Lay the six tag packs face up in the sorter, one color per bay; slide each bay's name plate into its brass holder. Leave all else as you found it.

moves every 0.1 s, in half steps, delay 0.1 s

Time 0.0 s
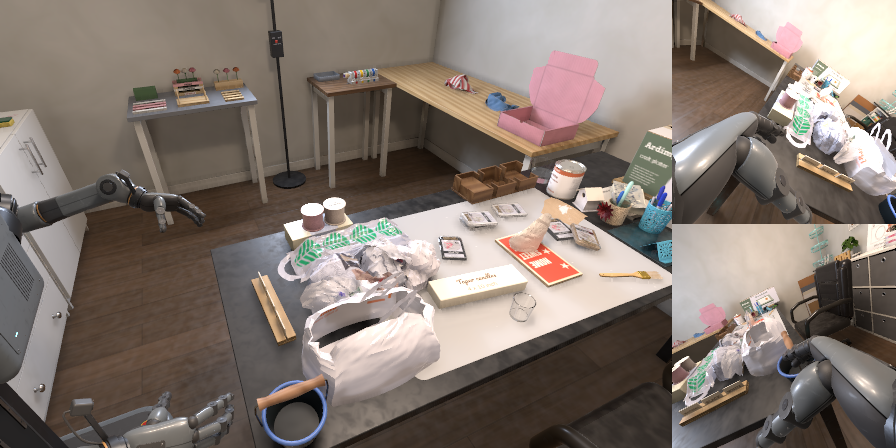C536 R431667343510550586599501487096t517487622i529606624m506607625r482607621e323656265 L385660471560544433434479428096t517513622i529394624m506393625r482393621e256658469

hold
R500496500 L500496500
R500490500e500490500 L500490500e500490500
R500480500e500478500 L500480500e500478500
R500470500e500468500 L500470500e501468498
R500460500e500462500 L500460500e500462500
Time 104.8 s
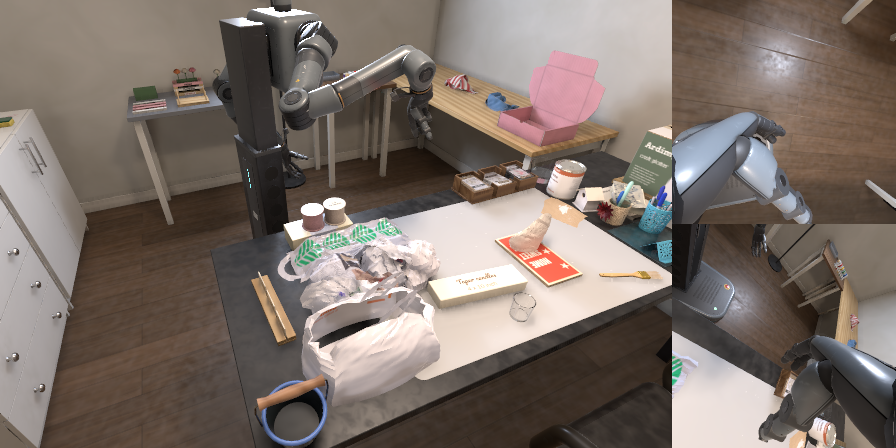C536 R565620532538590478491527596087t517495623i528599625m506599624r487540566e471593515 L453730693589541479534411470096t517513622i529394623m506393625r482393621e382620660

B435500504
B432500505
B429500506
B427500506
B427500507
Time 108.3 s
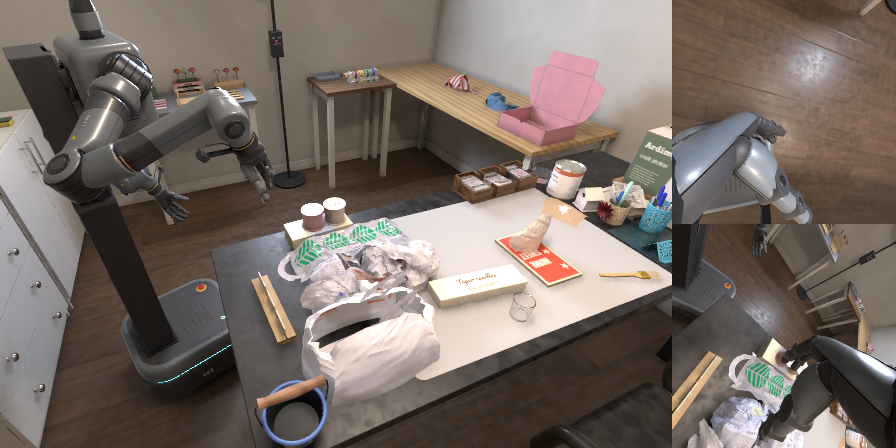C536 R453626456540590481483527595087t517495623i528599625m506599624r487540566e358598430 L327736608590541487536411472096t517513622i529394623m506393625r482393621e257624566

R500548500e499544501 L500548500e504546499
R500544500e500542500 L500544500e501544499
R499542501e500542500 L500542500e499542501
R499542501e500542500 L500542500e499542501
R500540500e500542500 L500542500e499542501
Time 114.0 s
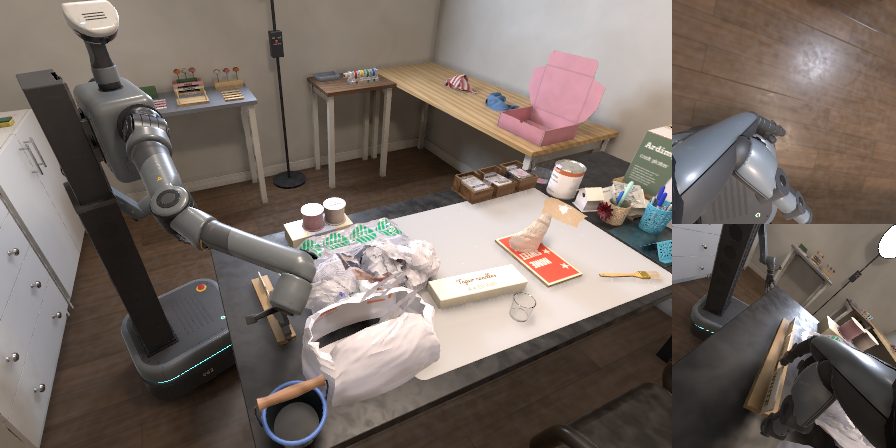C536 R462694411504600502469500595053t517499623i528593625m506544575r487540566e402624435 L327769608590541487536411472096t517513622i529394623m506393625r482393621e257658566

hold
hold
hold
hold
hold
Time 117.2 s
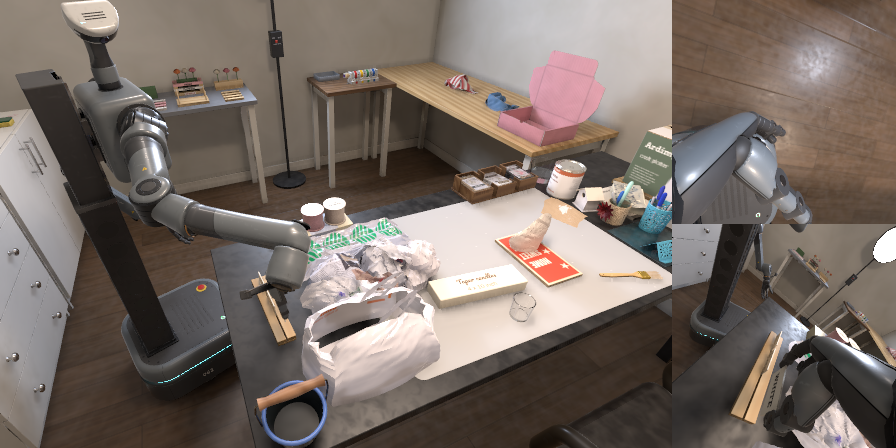C536 R462673411505600502470500595043t516506623i527586625m506544571r487540563e395613429 L327769607590541487536411472096t517513622i529394623m506393625r482393621e257658566

R530416549502526487500
R538428565503536482500e450514486
R543434576504542478500
R547438581504544475500e456542496
R550440584503546473500e469554504
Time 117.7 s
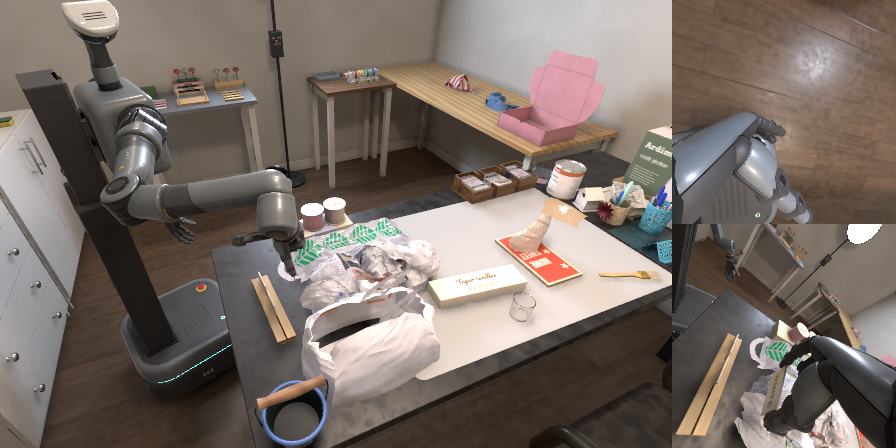C536 R471650425519598500496500600043t516506623i527586625m506544571r487540563e384611425 L327769608590541487536411472096t517513622i529394623m506393625r482393621e257658566

R551440585503546473500
R553440584504546475500
R549444580504542475500
R541450571504538478500
R529464551502528485500
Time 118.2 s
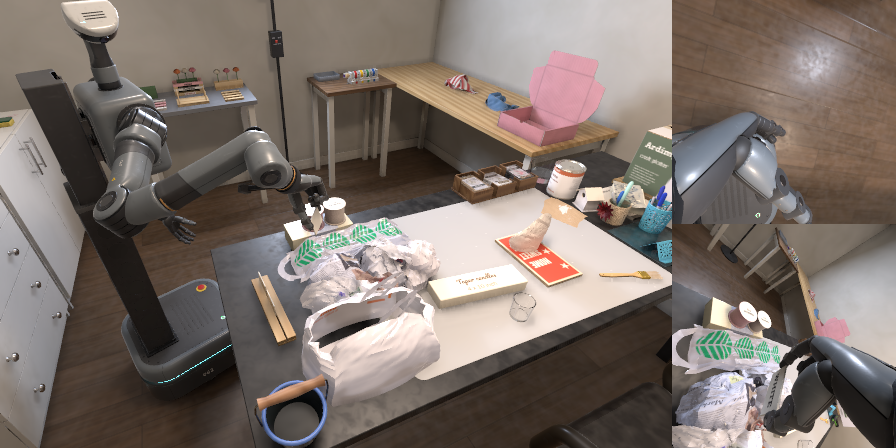C536 R485633447538592491536494593043t516506623i527586625m506544571r487540563e378619425 L327769608590541487536411472096t517513622i529394623m506393625r482393621e257658566

R521478532502516490500
R510492515500508494500
hold
hold
R500500500
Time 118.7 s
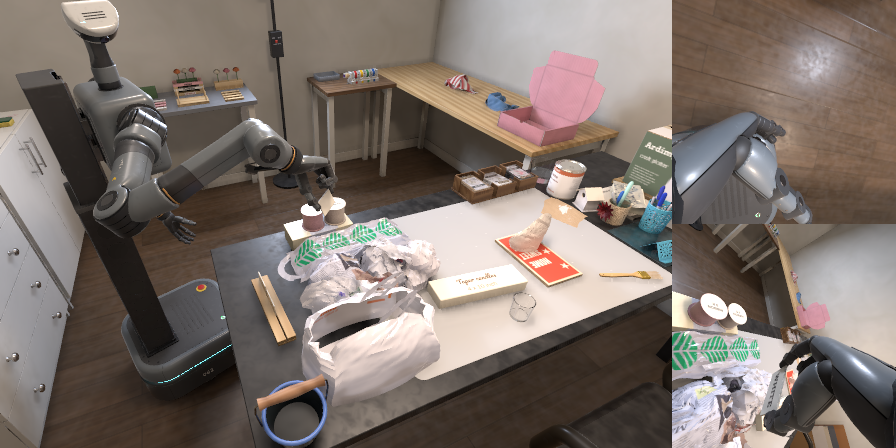C536 R490628455544589485549490586043t516506623i527586625m506544571r487540563e378618425 L327769608590541487536411472096t517513622i529394623m506393625r482393621e257658566

Rt501504501m500500499r500501499
B503500500
B509500500
B516500500
B523500500
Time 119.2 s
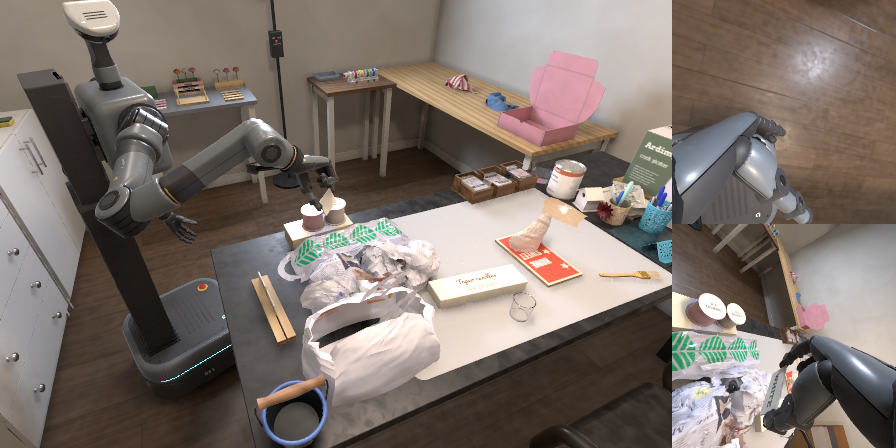C536 R491627456544588486549489586043t517506624i527586625m506544570r487541562e379618426 L329768609590540487536411472096t517513622i529394623m506393625r482393621e258658567

B529500500
B535500500
B541500500
B546500500
B551500500
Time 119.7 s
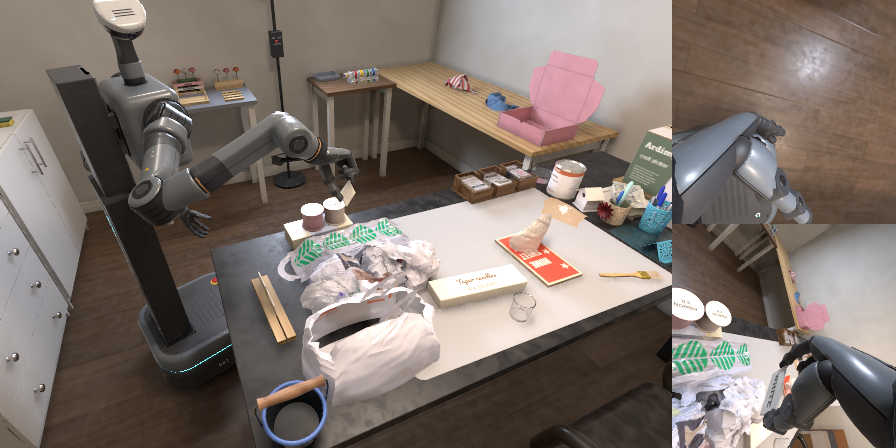C536 R506627467544589486549490586043t517506624i527586625m506544570r487541562e392618437 L343769620590541487536411472096t517513622i529394623m506393625r482393621e271658578

B556500500
B560500500
B563500500
B566500500
B569500500
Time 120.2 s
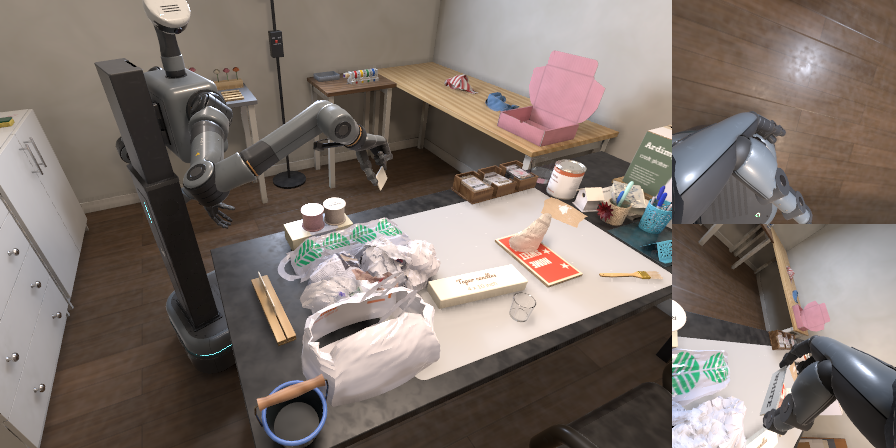C536 R531628487544589485549490586043t517506624i527586625m506544570r487541562e417618456 L368769640590541487536411472096t517513622i529394623m506393625r482393621e295658597

B571500500
B572500500
B574500501
B573500500
B572500500
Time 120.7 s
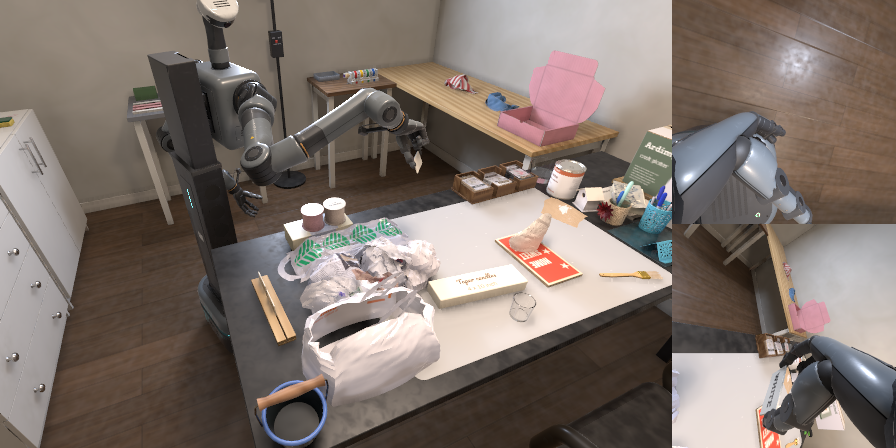C536 R562628512544589485549490586043t517506624i527586625m506544570r487541562e447618480 L399769665590541487536411473096t517513622i529394623m506393625r482393621e326658621

B571500500
B569500500
B567500500
B564500500
B560500500
